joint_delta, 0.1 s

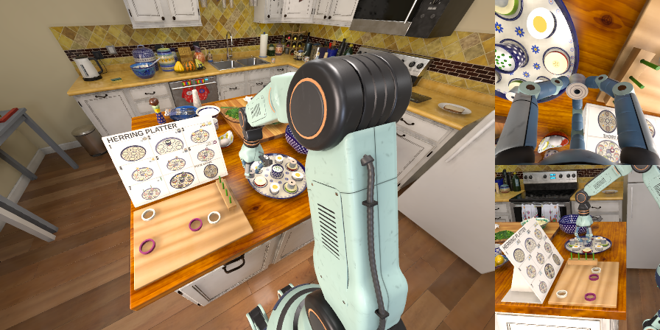R joints 8 18 100 1 55 -83, 468 -68 107, 0 0 -100, 27 96 0, 29, tips 0 -23 146, 19 11 146, -19 11 146. Torso joints 276. Base. Camera 45 172 616, 64 -33 -70, -47 -89 0

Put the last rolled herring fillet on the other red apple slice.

R540521496502482459485t500503499i496498498m504497498 B500500500
